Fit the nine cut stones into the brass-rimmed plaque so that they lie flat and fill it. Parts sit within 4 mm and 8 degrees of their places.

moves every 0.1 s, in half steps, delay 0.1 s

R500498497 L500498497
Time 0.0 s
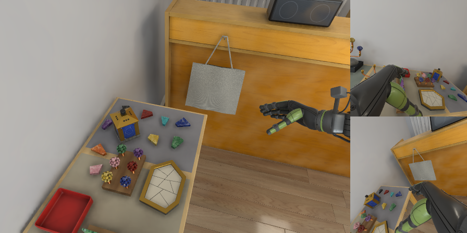C546 R576619361416555505515513598096t515488623i521606624m504606625r487607622l472604602e672624365 L510632268492555583597524494096t515512623i521394624m504394625r487393622l472396602e527672178

R500494497 L500494497
R500482497e500484500 L500482497e500484500
R502468499e502468499 L500468500e502470499
R502454499e500458500 L500456500e500458500
R500446497e496456501 L500448497e494452505
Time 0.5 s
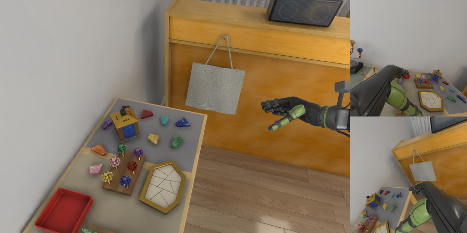C546 R576614361416555505515513598096t515488623i521606624m504606625r487607622l472604602e672621365 L510627268492555583597524494096t515512623i521394624m504394625r487393622l472396602e527668179

R499450498e496458501 L500450497e495456504
R500456497e498460501 L502456499e498458501
R500458497e500460500 L502460499e502460499
R502456499e502458499 L502458496e502460499
R502456499e502458499 L502456496e500460500
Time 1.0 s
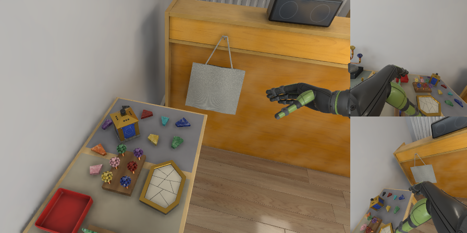C546 R576600361416555505515513598096t515488623i521606624m504606625r487607622l472604602e671607365 L510613268492555583597524494096t515512623i521394624m504394625r487393622l472396602e526653179

R502458496e500460500 L502458499e500460500
R502460496e500460500 L502458499e502460499
R500464497e506460498 L500464497e506464495
R502476499e509468498 L502478496e508476491
hold
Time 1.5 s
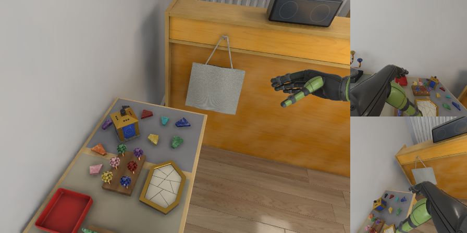C546 R576591361416555505515513598096t515488623i521606624m504606625r487607622l472604602e672598365 L510604268492555583597524494096t515512623i521394624m504394625r487393622l472396602e526644179

hold
hold
hold
hold
hold
Ri498500500m500487500r500495501
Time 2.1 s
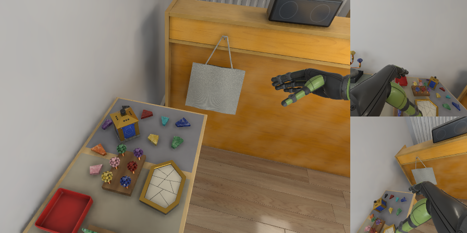C546 R576591362416555505515513598096t515488623i521606624m504606625r487607622l472604602e672596365 L510604268492555583597524494096t515512623i521394624m504394625r487393622l472396602e527643178

Ri496500500m500461491r500472499l501485506
Ri495500500m501443468r501440477l505454502
Rm502453454r502441452l507437478
Ri498500500m502477460r505466447l506452454
Rr503492467l504481457
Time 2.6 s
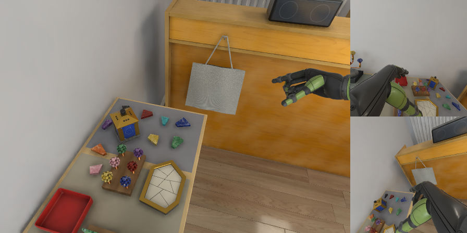C546 R576591361416555505515513598072t515488623i516604624m505546588r490542588l476546595e672596365 L510604268492555583597524494096t515512623i521394624m504394625r487393622l472396602e527643178

Rm501499492r500499492l500500479
Rr500500498l501500496
Rm500500499r499500498l501500497
R499500493498498501500
R494506487494494499500l500500498
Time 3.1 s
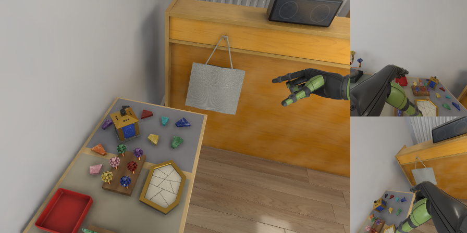C546 R576591361416555505515513598071t515488623i516605624m506544574r490540567l479538561e672596365 L510604268492555583597524494096t515512623i521394624m504394625r487393622l472396602e527643178

R489512480490492500500l500500499
R483516473484488503500
R481522464477484503500
R479524455471480503500
R476524445465478505500
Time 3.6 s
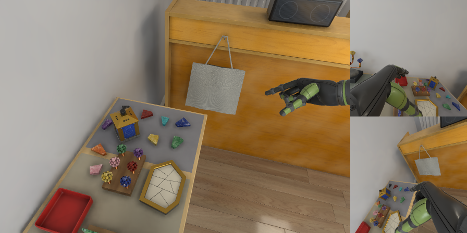C546 R571597352416552484501532595072t515488623i516605624m506544574r490540566l479539560e673597365 L510604268492555583597524494096t515512623i521394624m504394625r487393622l472396602e527643178

R477524436459478507500
R478522428452476508500e502512499 Le500498500
R480514421444476510500e503512497
R483504419436478510500e506510498
R487490420429482511500e504512499 Le500502500
